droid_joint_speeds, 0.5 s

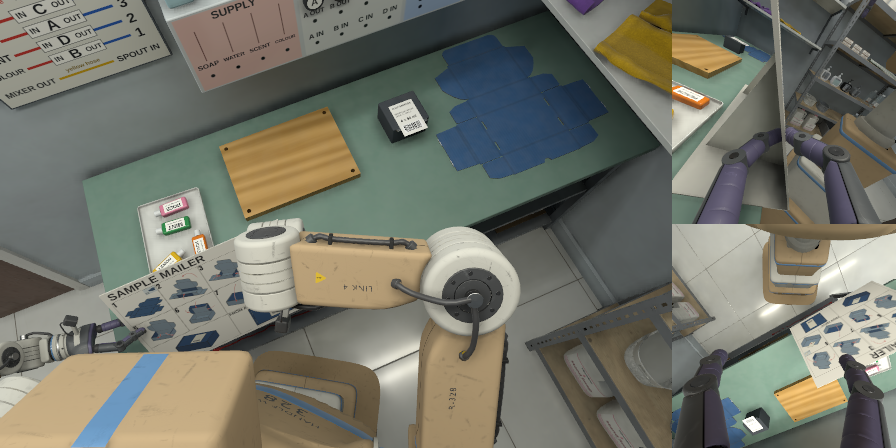R joints 127 2 -87 104 -84 37 105, 279 -48 441, 0 0 -100, 0 100 0, 126, tips 0 -74 146, 0 74 147. L joints -34 67 -18 80 -20 65 133, 196 364 148, 41 -88 -23, -73 -47 49, 0, tips 0 7 146, 0 -7 146. Torso joints 603. Base. Camera 124 -166 1173, 36 10 -93, 16 -99 -4

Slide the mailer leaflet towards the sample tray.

[0.00, 0.00, 0.00, 0.00, 0.00, 0.00, 0.00, 0.00, 0.000, 0.000, 0.000, 0.000, 0.000, 0.000, 0.25, 0.10, -0.44, -0.56, -0.01, 0.55, -0.16, 1.00, 0.000, 0.000, 0.000, 0.000, 0.000, 0.000, 0.000, 0.000, 0.000, 0.000]
